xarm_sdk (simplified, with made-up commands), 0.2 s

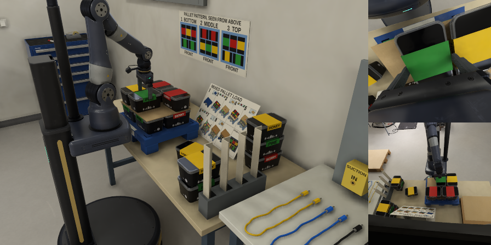R 321 113 272, 0 12 -99, -8 99 12, 110. Base. Camera -231 -1360 841, 43 79 -44, 88 -48 -2
arm.set_servo_cartesian([321.3, 112.8, 271.6, 173.2, 0.5, -175.4])
arm.set_gripper_position(850)
base.move(0.0, 0.0, 0.0)

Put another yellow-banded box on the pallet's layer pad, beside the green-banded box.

arm.set_servo_cartesian([321.1, 116.1, 275.3, 173.1, 0.1, -175.4])
